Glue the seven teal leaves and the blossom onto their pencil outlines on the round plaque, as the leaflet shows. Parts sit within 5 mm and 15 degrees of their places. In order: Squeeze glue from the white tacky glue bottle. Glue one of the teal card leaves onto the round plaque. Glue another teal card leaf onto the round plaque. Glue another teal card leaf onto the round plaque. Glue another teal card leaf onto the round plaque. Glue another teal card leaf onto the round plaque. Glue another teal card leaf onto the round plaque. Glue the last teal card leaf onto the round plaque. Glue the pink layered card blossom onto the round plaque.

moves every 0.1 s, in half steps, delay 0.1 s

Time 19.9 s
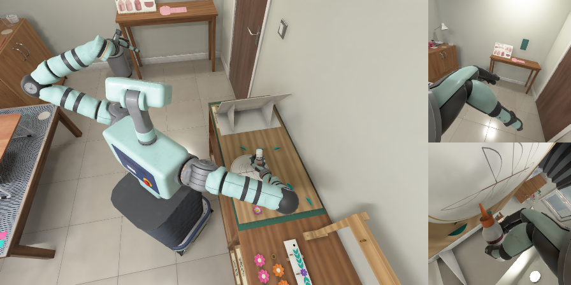C556 R568746390532512594408525529028t513516604i518556605m503558605e563671305 L407632477562557554566500425081t513510603i518411604m503411605e332631406

R541488498499508526500
R527490497500506514500
hold
hold
hold
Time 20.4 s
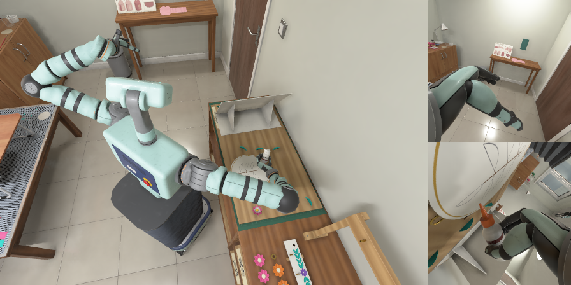C556 R576745390535520591407509534028t513516604i518556605m503558605e563671306 L407632477562557554566500425081t513510603i518411604m503411605e332631406

R493510510500500500500
R492522519
R492520514
R495514507t500512498i500492498
R496506502
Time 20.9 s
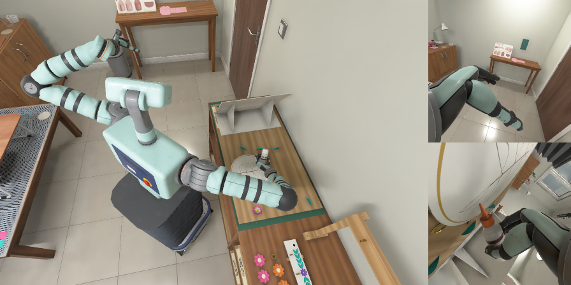C556 R575749393535520591406509534028t513516604i518556605m503558605e564675309 L407632478562557554566500425081t513510603i518411604m503411605e332631406

R496498499
R490488500
R480482508
R452486522
R433496531
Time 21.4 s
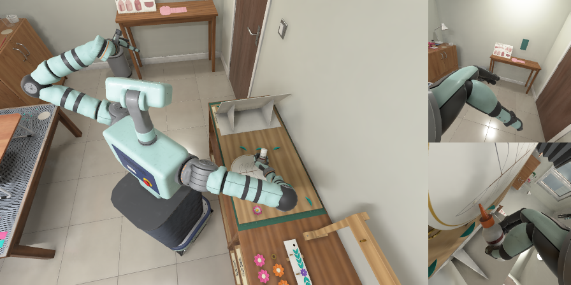C556 R571748394536520591407509535028t513516604i518556605m503558605e564674308 L407631477562557554566500425081t513510603i518411604m503411605e332631406

R448504522
R474508509
R492506501
R498500499
R492488497
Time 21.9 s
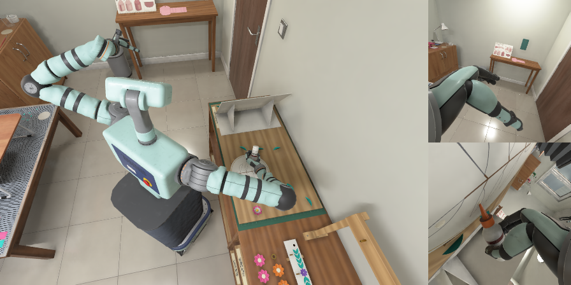C556 R562750398536520591407509535028t513516604i518556605m503558605e564676309 L407632478562557554566500425081t513510603i518411604m503411605e332631406

R484482496
R466486493
R453494491
R463504493
R482510497
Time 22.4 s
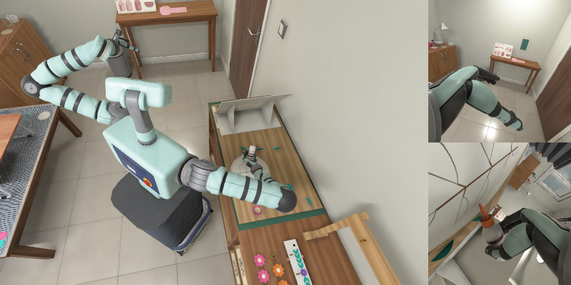C556 R556748397536521591407509535028t513516604i518556605m503558605e563675307 L407632477562557554566500425081t513510603i518411604m503411605e332631406

R494508498
R496500499
R491488499
R484480496
R466486493e500492497
